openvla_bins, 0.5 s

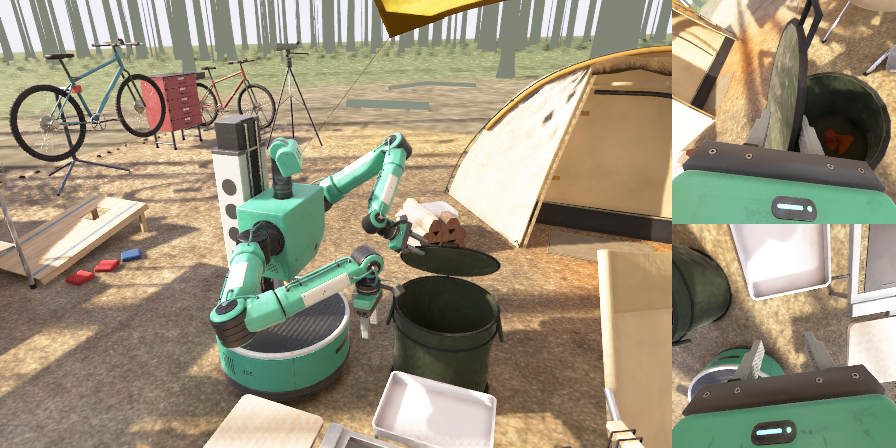R 96 291 1205, 7 92 38, -39 38 -84, 60. L 315 84 1555, 87 43 25, -31 86 -41, 38. Camera 1341, -3 -91 -40

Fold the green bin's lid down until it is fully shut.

99 139 100 129 136 130 140 112 219 113 167 151 144 114
